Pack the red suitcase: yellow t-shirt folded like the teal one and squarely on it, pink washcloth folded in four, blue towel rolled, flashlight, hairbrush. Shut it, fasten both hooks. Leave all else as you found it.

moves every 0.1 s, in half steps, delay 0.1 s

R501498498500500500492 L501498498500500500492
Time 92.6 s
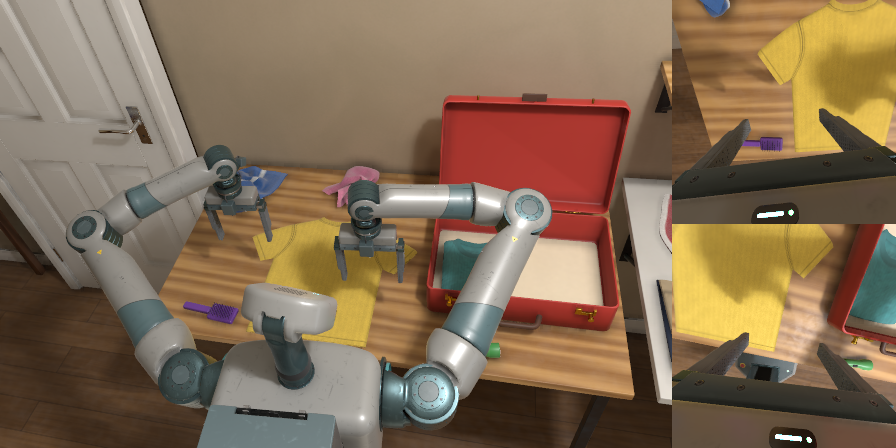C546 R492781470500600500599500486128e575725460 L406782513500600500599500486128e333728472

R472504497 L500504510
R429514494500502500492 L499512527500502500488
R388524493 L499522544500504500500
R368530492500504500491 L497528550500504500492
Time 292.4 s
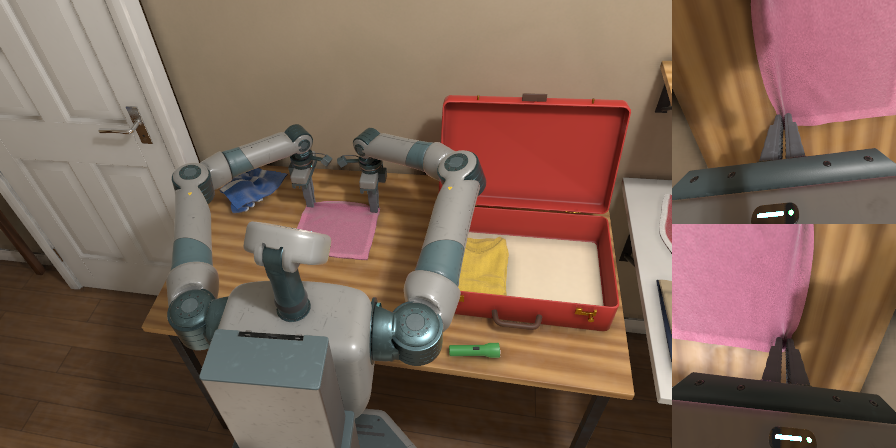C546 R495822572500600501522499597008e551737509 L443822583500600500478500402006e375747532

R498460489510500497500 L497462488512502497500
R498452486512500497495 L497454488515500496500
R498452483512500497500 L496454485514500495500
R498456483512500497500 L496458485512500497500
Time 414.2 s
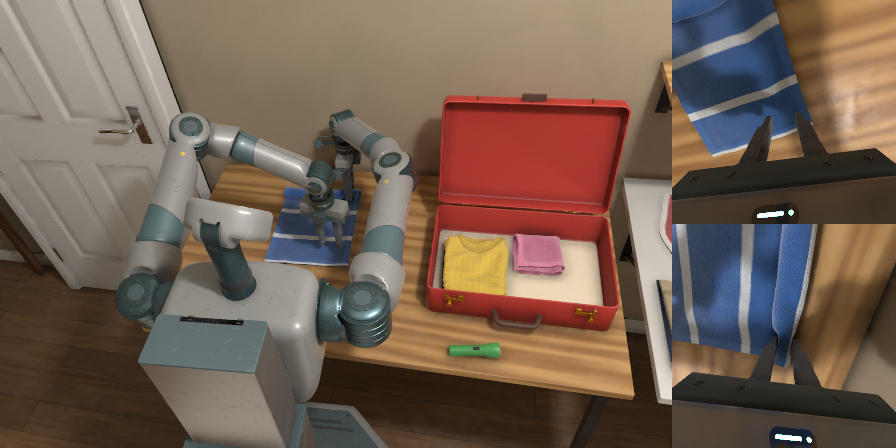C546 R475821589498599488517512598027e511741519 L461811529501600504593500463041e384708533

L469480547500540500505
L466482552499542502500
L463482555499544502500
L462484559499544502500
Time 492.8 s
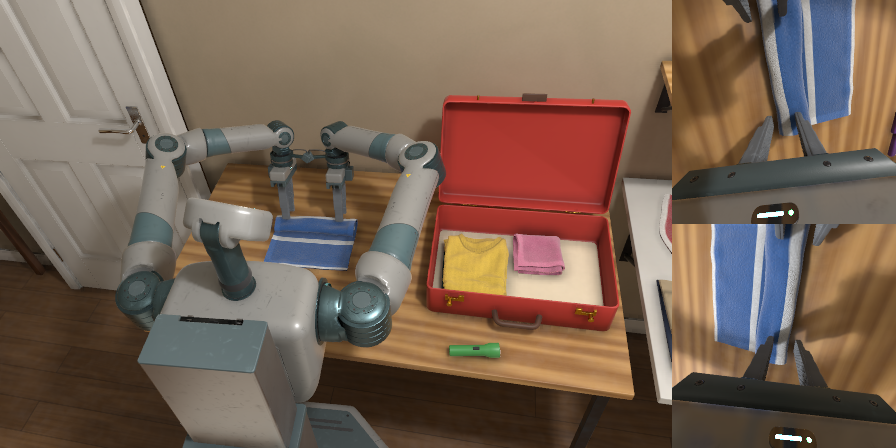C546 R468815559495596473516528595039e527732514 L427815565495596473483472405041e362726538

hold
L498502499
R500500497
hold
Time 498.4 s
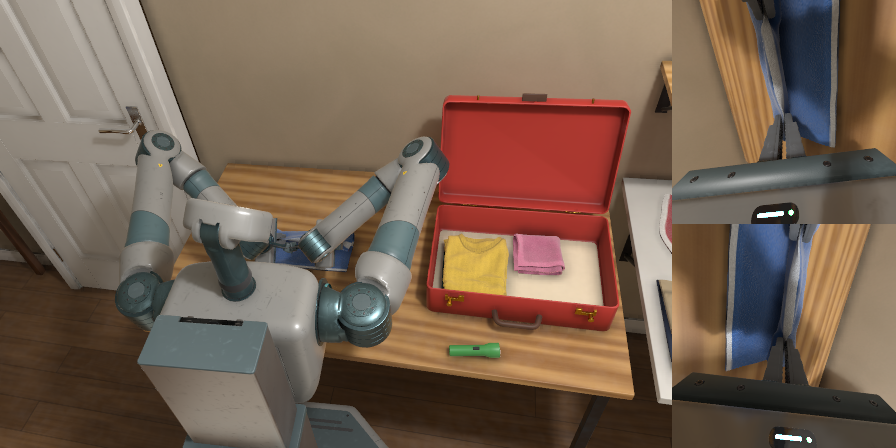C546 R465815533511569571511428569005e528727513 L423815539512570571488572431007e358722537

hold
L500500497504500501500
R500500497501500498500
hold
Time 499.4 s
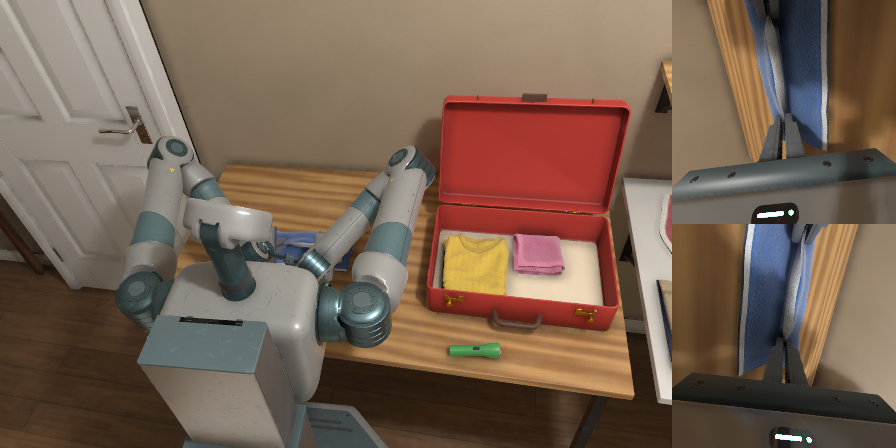C546 R465817531513562577511422561005e520736517 L423816538513565575489576436007e364728538

R500502487480500503510 L498506483488498503506
R500500490486500502504 L497502488490498503500
R499496492490500503507 L499498492492500501503
R499492494493500502500 L499494494494500501500
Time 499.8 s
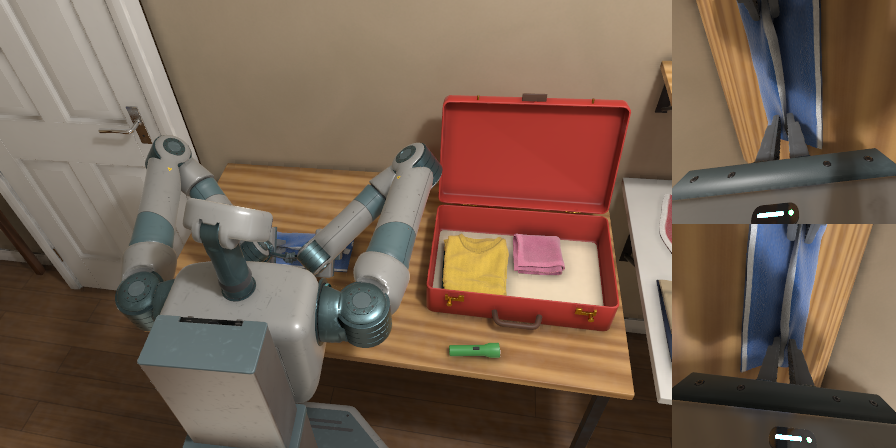C546 R465817529512570570512429569015e525733515 L423818535511570570488571431013e363727538

R499488494492500501511 L499488494493500500504
R499480492486500502500 L497480490486500502500
R498472489478500503504 L497470488478500503504
R500464487468500506500e546430469 L496462485468500506500
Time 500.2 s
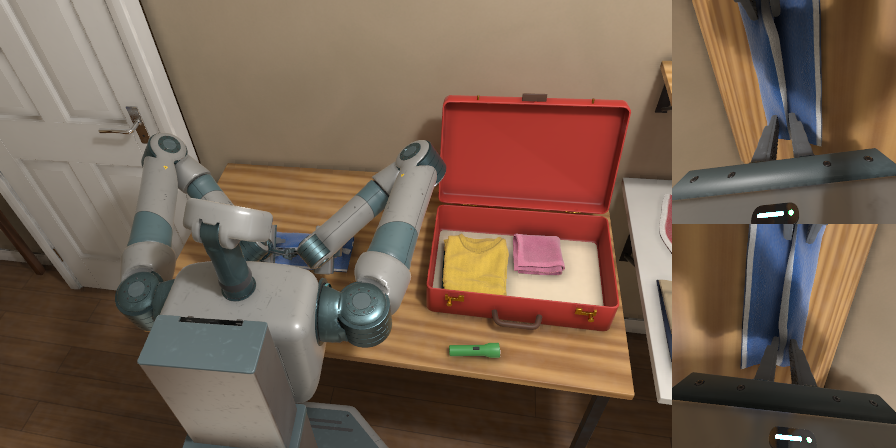C546 R464816528511574566512433573020e527730514 L423816535511574567488568427020e360724537

R500460487461500505504e555424464 L500460487460500507504
R498464493457500507500e555432461 L500464493457500507500
R498470499457500507504 L503470500455500506504
R500476507457500507500 L502476507458500506500
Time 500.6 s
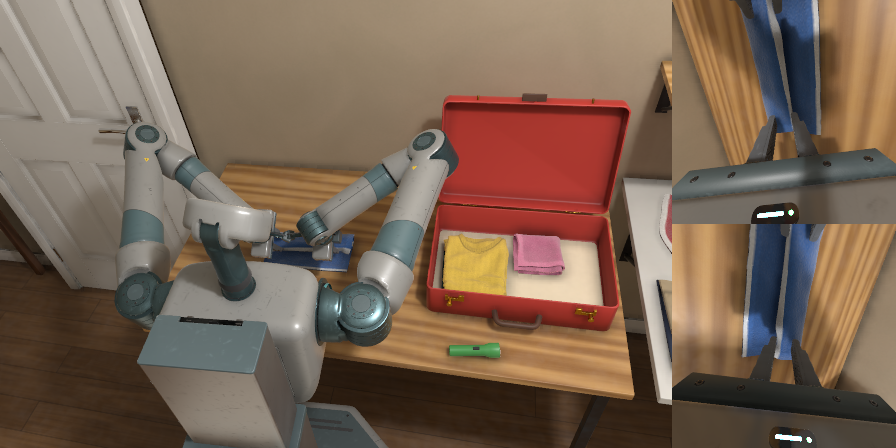C546 R465810526509586550514449585028e534718509 L422810533507586550485551415028e352711533

R501480516457500507504 L504478515456500505504
R502482524456500509500 L503482522455500506500
R503484530456500509504 L505484529455498506504e485492494
R503486535454500511500 L505486536454500508500
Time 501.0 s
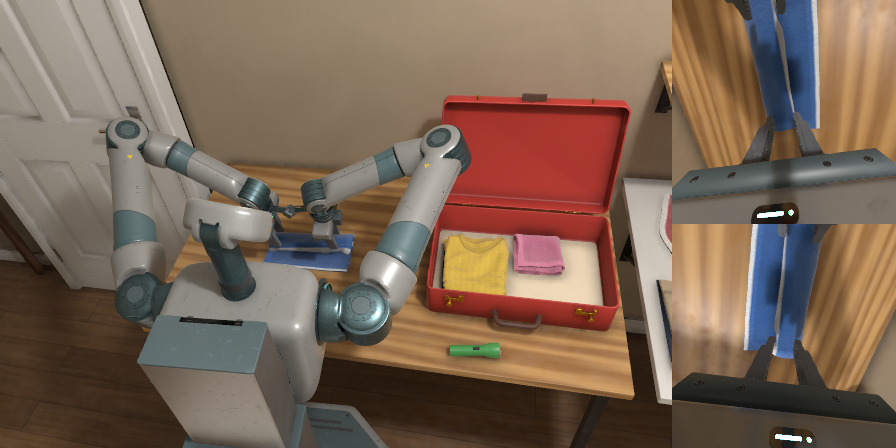C546 R465807529505596527516473595036e540713504 L423807535504596527484528405036e345705530

R504490538456500509500 L507490538455500506500
R504494528468500506500 L504494528466500505500
hold
R499498502
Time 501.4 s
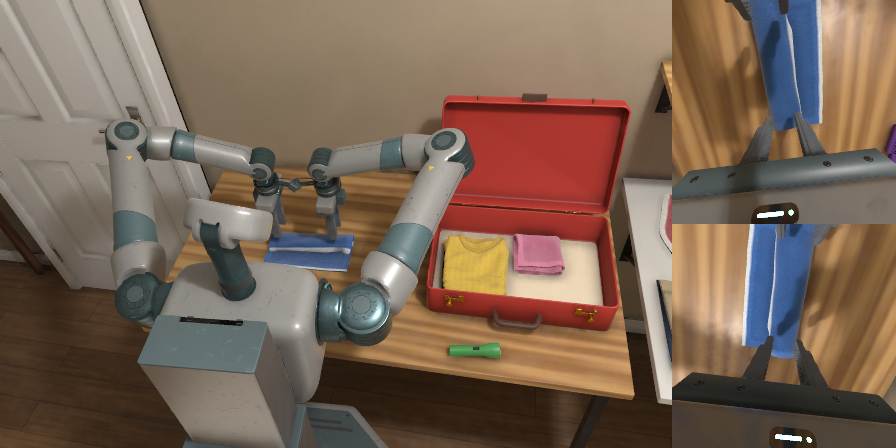C546 R465805535500600502517498599040e542716504 L424805542500600502484502401040e345707530

hold
R500496497502500501500
hold
hold
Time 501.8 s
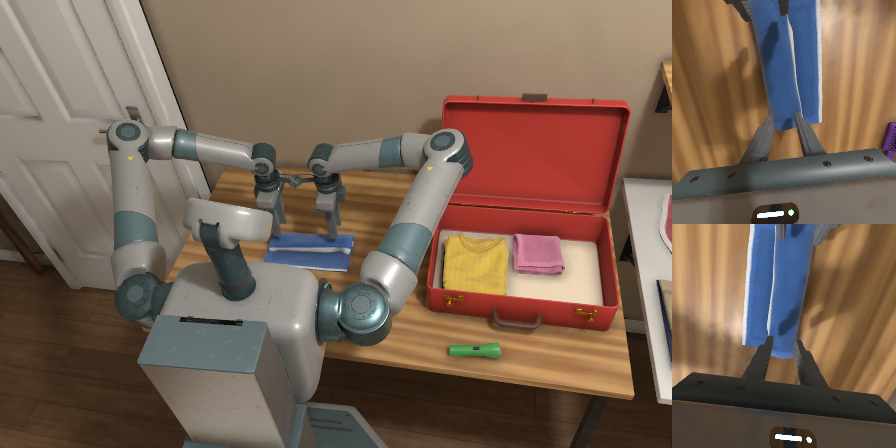C546 R465805535500600500517500599040e541716504 L424805542500600500484500401040e345708531

hold
R501504508489500502500 L501504508489500502500
R503510520478500503500 L503510520479500504500
R504518528469500504500 L504516528471500505500
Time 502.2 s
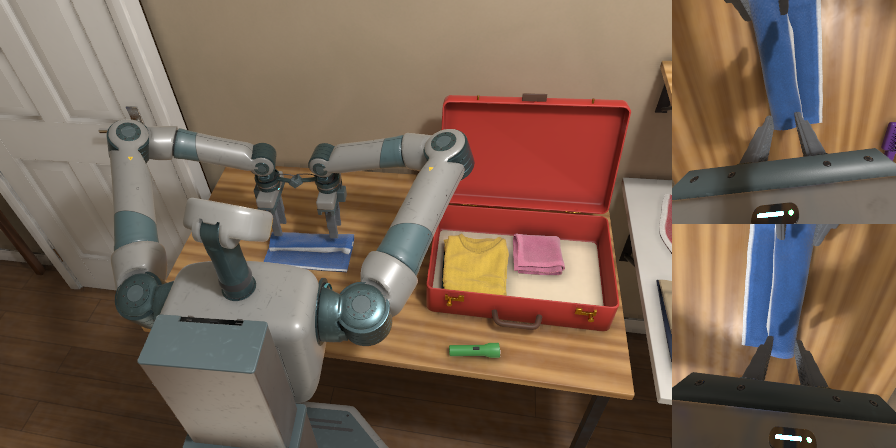C546 R465805536499600499517501599040e542717504 L424805542499600499484499401040e345708531

R502524527469500504497 L504522528469500504497
R501526518474500505500e474536521 L503524520475500503500
R500526510479500504500 L502526511478500503500
R502530504483500502500 L500530503483500502500
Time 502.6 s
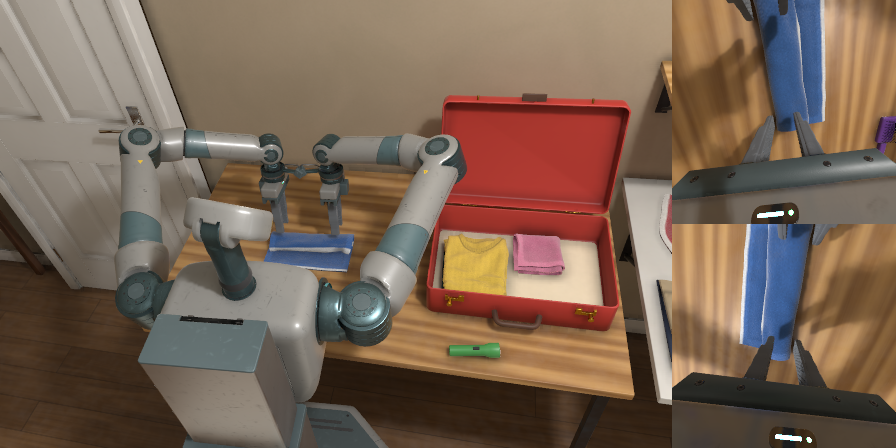C546 R466809541497598481516519597037e538723508 L424809547497598482484481403037e349716534

R502534501487500500500 L500534500486500502500e522536511
R501540498490500500500 L498540499492500501500
R498540496493500502500 L500540497493500502500
R498530496 L501530496
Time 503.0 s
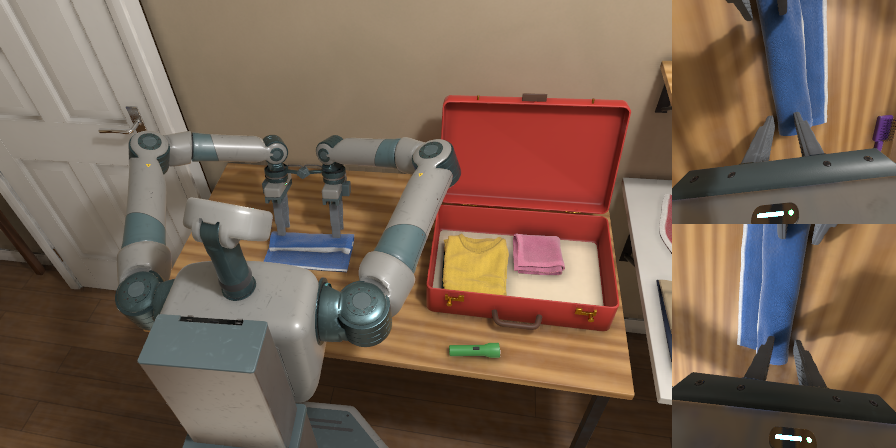C546 R466815541496596473516528595037e535728510 L424815548495596473484472405037e353722536

hold
L500504497
hold
hold
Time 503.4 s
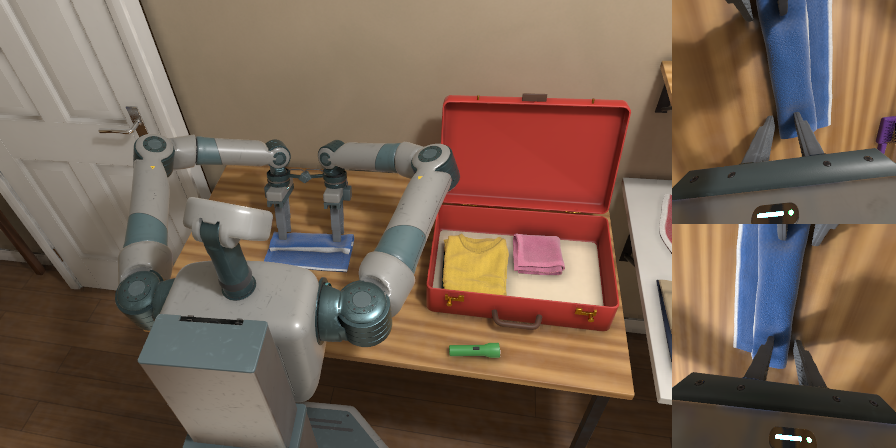C546 R466818541495596471516530594037e535731511 L425818547494596471484471406037e354724537

R500502497 L498502499
R500504497 L500506497
R499506494 L498508496
R501508496 L499508494
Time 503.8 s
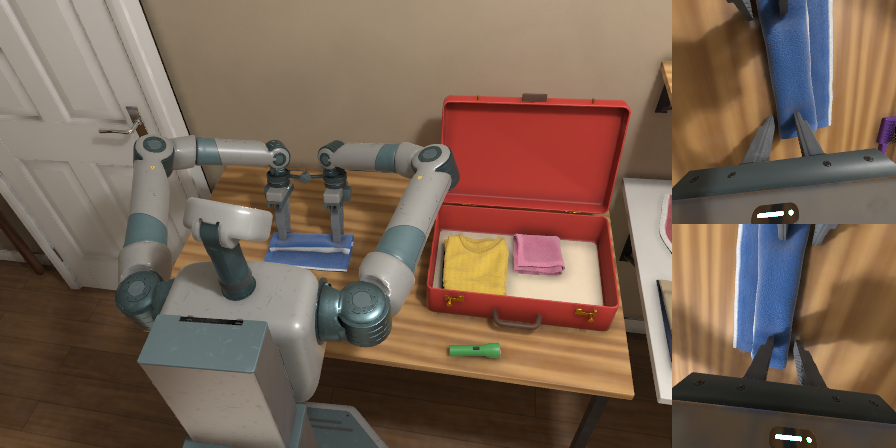C546 R466819541495596471516529594037e535732511 L424819547495596471484471406037e354725537

hold
R500504497
hold
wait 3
R500502497501500498493 L498502496500500500493
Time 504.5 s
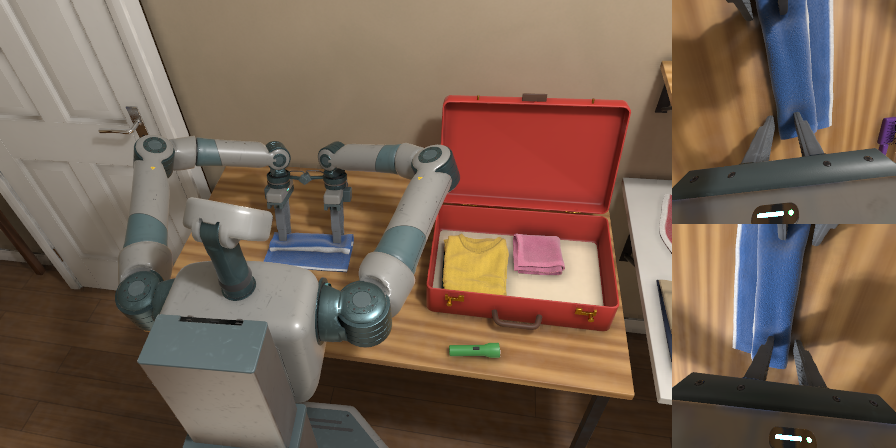C546 R466819541495596471516529594037e535732511 L424820547495596471484471406037e354725537

R499502494 L498502493
R499502492500500500492 L499502492500500500490
R499502492500500500500 L499502492
R499502492500500500492 L499502492501500498492
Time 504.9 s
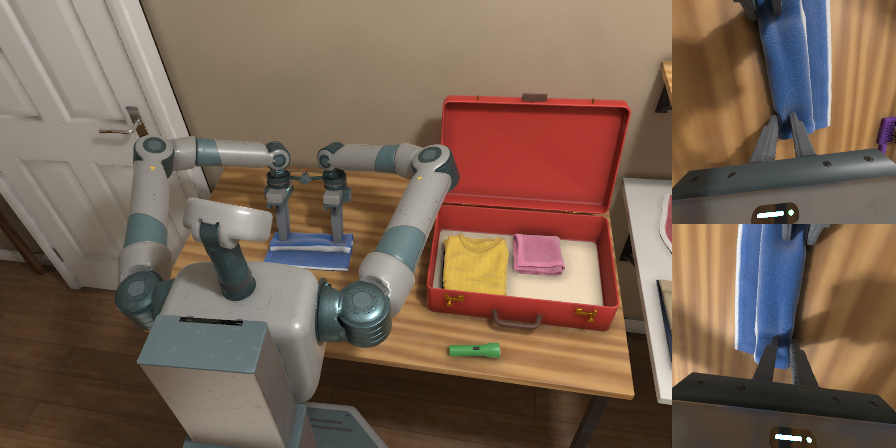C546 R466819540495596471516529594022e535732511 L424819546495595471484470406023e354725537

R498500489 L497502490
R498502489500500500494 L496502489500500500492
R498502489 L497502488
R498502489500500500495 L497500488500500500494
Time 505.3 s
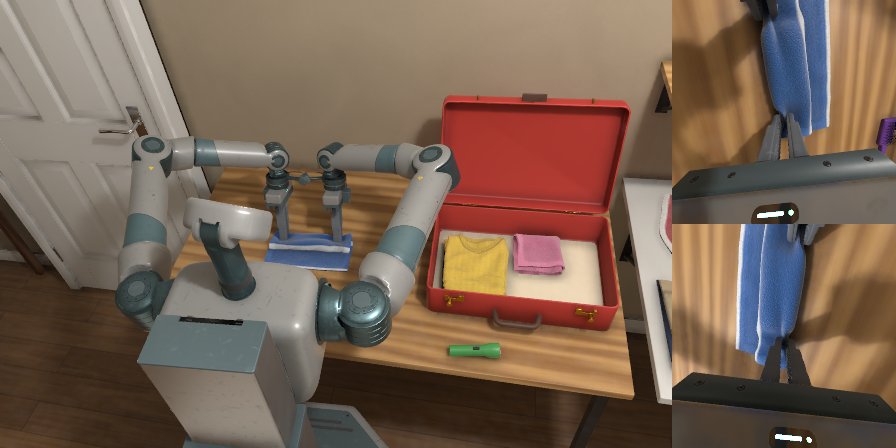C546 R466819539495596471516529594010e535732510 L424819546495596471484471406011e353725536

R500500487500500500495 L498500489500500500494
L497500490
hold
hold
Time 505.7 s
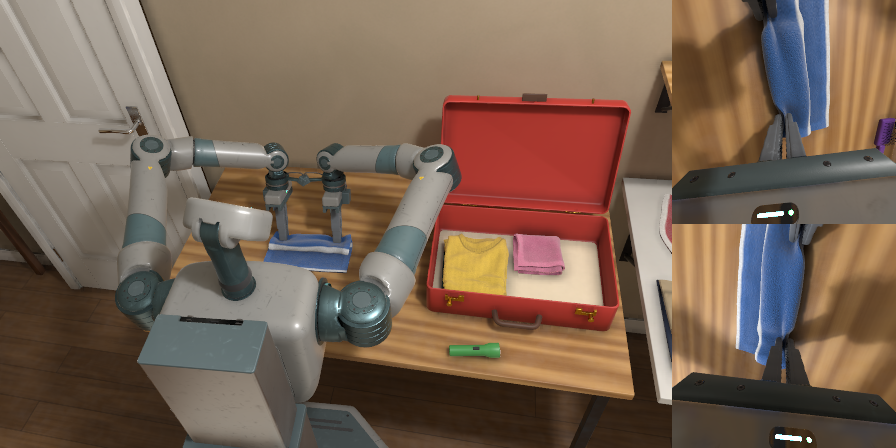C546 R465819538495596471516529594007e536732510 L424819544495596471485471406007e352725536

R501500496
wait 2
R503486502507502498500 L502488501508502499500
R504472511515502496500 L503474510517502498500
R505462519524502495500 L504462518525502497500
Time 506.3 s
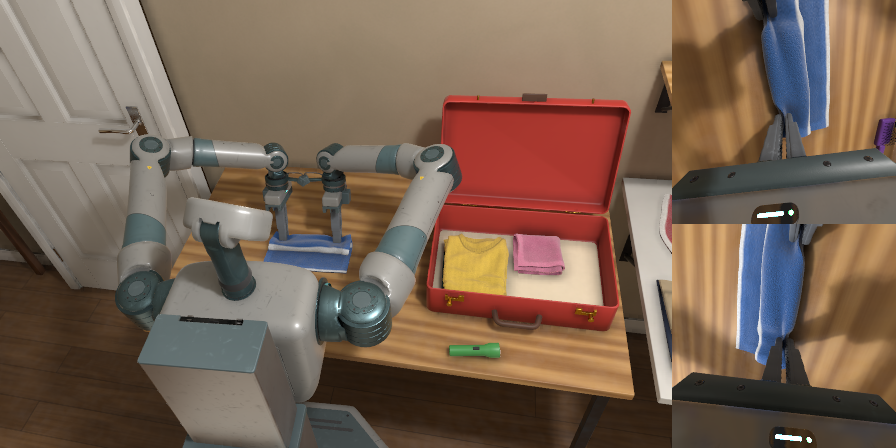C546 R466818538495596472516528595007e536731510 L424818544495596473484472405007e352724536

R505462529529500495500 L505460526528502496500
R506466542532500494500 L507464540532502494500
R508472556535500494500 L507470553535502494500
R508478562538500493500 L508478559539500495500e497466490
